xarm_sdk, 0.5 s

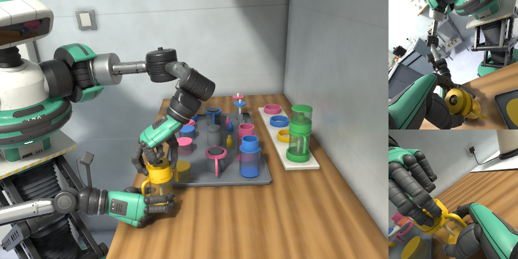R 544 108 36, -2 94 -34, 100 3 1, 51, tips 15 12 124, 25 77 125, 7 78 125, -10 43 56, -22 42 51. L 541 113 116, 2 -1 -100, 57 82 0, 52, tips 14 -12 124, 23 -80 125, 5 -78 125, -10 -43 56, -22 -42 51. Base. Camera 1083 -321 516, -63 66 -41, 74 67 -5
right.set_servo_cartesian([544.1, 108.3, 35.7, 178.4, -70.2, 93.1])
right.set_gripper_position(449)
right.move_thumb(14.9, 11.7, 124.4)
right.move_index(24.5, 77.1, 125.2)
right.move_middle(7.2, 77.7, 124.8)
right.move_ring(-9.8, 43.4, 55.6)
right.move_little(-22.0, 41.9, 50.7)
left.set_servo_cartesian([540.8, 112.9, 116.4, 180.0, 1.0, 145.1])
left.set_gripper_position(459)
left.move_thumb(13.7, -12.4, 124.3)
left.move_index(23.4, -80.4, 125.3)
left.move_middle(4.9, -78.1, 124.8)
left.move_ring(-9.8, -43.0, 55.7)
left.move_little(-21.9, -41.5, 50.8)
base.move(0.0, 0.0, 0.0)

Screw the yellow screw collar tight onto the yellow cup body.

right.set_servo_cartesian([545.9, 107.5, 34.7, 179.4, -70.2, 92.0])
right.set_gripper_position(318)
right.move_thumb(19.7, 49.5, 114.4)
right.move_index(22.2, 59.3, 121.5)
right.move_middle(5.6, 60.7, 120.3)
right.move_ring(-9.9, 43.7, 55.5)
right.move_little(-21.6, 41.9, 50.7)
left.set_servo_cartesian([539.9, 112.7, 112.0, 180.0, 0.5, 114.1])
left.set_gripper_position(323)
left.move_thumb(18.3, -53.3, 112.9)
left.move_index(21.8, -59.3, 121.4)
left.move_middle(5.2, -56.9, 118.1)
left.move_ring(-10.8, -42.7, 55.8)
left.move_little(-21.2, -40.7, 51.7)
base.move(0.0, -0.1, 0.0)
